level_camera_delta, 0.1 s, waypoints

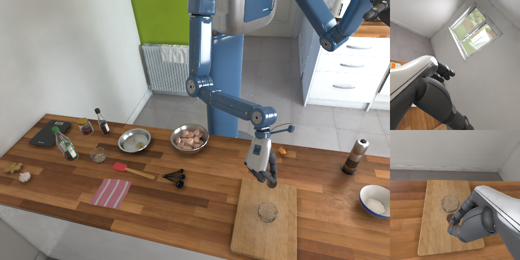R 265 925 656, 42 90 -9, -63 22 -75, 0, tips 21 56 177, 24 74 179, 9 62 100, -14 58 89, -30 56 80. L 617 366 835, -60 17 -78, -80 -21 56, 136, tips 21 15 175, 30 -148 177, 6 -149 178, -18 -150 173, -40 -147 146. Camera 1064, -5 68 73, 100 7 0

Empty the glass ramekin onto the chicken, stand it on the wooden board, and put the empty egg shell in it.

R491498468502505503500t501504499i500496499m500500500r500500500l500499500 L500500501500500500500
